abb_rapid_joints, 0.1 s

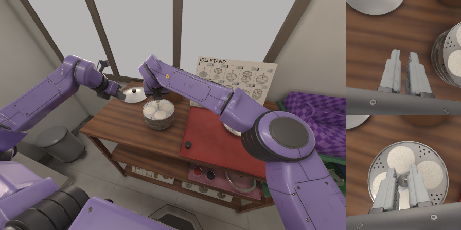R joints 113 -17 89 55 62 88 24, 541 228 955, 49 24 -84, 44 -90 0, 18. L joints 143 89 62 118 57 98 -2, 494 398 953, 55 -1 -83, -3 -100 0, 14. Torso joints 566. Base. Head 17 45. Camera 128 24 1285, 68 21 -71, 29 -96 0
T_ROB_R: MoveAbsJ [112.7,-17.4,88.8,54.8,62.3,87.6,23.7], vmax, fine, tool0;
T_ROB_R: g_MoveTo 18.5;
T_ROB_L: MoveAbsJ [143.2,89.1,61.8,117.9,56.8,98.5,-2.5], vmax, fine, tool0;
T_ROB_L: g_MoveTo 13.5;
Set_torso [566.2];
Set_base [0.0,0.0,0.0];
Set_head [17.0,45.0];

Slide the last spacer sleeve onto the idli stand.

T_ROB_R: MoveAbsJ [112.1,-17.3,88.4,55.5,61.9,87.0,24.7], vmax, fine, tool0;
T_ROB_R: g_MoveTo 0.0;
